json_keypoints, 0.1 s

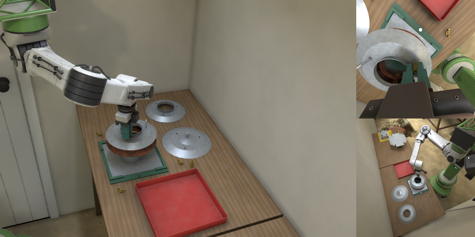R 577 -194 169, 0 0 -100, -85 -53 0, 13. Base. Camera 5 -1142 1044, 54 61 -58, 78 -63 6
{"arm": {"points": [577.4, -193.9, 288.8, 591.1, -184.9, 168.8, 563.1, -202.4, 168.8]}, "base": [0.0, 0.0, 0.000]}

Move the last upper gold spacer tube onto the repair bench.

{"arm": {"points": [577.4, -193.9, 293.7, 589.5, -186.0, 173.7, 564.9, -201.3, 173.7]}, "base": [0.1, 0.0, 0.000]}
